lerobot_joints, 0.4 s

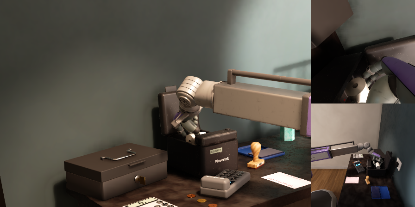R joints 30 94 229 -40 -62 13, 683 -508 97, -34 -41 -84, 72 -70 5, 37, tips 16 20 122, 24 72 123, 6 71 123, -8 29 65, -17 31 57. Torso joints 520. Camera 455 1037 492, 21 -96 -18, -98 -21 -5
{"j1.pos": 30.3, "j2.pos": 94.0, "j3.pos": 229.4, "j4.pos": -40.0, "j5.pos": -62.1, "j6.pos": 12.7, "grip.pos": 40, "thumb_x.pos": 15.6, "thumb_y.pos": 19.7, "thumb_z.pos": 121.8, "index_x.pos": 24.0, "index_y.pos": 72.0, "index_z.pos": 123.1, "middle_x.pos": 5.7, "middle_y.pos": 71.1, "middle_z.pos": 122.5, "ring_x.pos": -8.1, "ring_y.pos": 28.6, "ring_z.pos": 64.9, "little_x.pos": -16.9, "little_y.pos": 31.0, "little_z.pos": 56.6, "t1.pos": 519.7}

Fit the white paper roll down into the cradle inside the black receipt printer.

{"j1.pos": 30.3, "j2.pos": 92.0, "j3.pos": 227.8, "j4.pos": -40.6, "j5.pos": -60.5, "j6.pos": 14.2, "grip.pos": 24, "thumb_x.pos": 19.2, "thumb_y.pos": 54.6, "thumb_z.pos": 108.6, "index_x.pos": 21.9, "index_y.pos": 53.3, "index_z.pos": 119.1, "middle_x.pos": 5.3, "middle_y.pos": 53.7, "middle_z.pos": 116.3, "ring_x.pos": -8.3, "ring_y.pos": 28.6, "ring_z.pos": 63.1, "little_x.pos": -16.3, "little_y.pos": 31.1, "little_z.pos": 57.5, "t1.pos": 519.7}
